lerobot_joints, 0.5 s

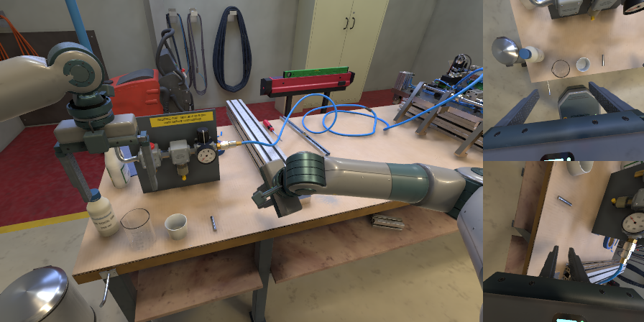R joints 69 52 -74 130 -134 81 -24, 618 -216 94, 60 11 -80, 78 14 61, 26. L joints 99 30 -83 98 99 -101 70, 602 123 230, 0 0 -100, 0 -100 0, 128. Torso joints 593. Camera 141 -25 586, 79 -22 -57, -27 -96 0
{"right_j1.pos": 69.3, "right_j2.pos": 52.2, "right_j3.pos": -74.1, "right_j4.pos": 129.7, "right_j5.pos": -134.2, "right_j6.pos": 81.1, "right_j7.pos": -24.4, "right_grip.pos": 20, "left_j1.pos": 99.1, "left_j2.pos": 29.5, "left_j3.pos": -82.6, "left_j4.pos": 98.0, "left_j5.pos": 99.5, "left_j6.pos": -100.6, "left_j7.pos": 69.9, "left_grip.pos": 100, "t1.pos": 593.1}

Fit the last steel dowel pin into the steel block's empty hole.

{"right_j1.pos": 78.8, "right_j2.pos": 37.0, "right_j3.pos": -90.9, "right_j4.pos": 129.0, "right_j5.pos": -142.6, "right_j6.pos": 90.3, "right_j7.pos": -54.7, "right_grip.pos": 20, "left_j1.pos": 99.1, "left_j2.pos": 29.5, "left_j3.pos": -82.6, "left_j4.pos": 98.0, "left_j5.pos": 99.5, "left_j6.pos": -100.6, "left_j7.pos": 69.9, "left_grip.pos": 100, "t1.pos": 592.8}
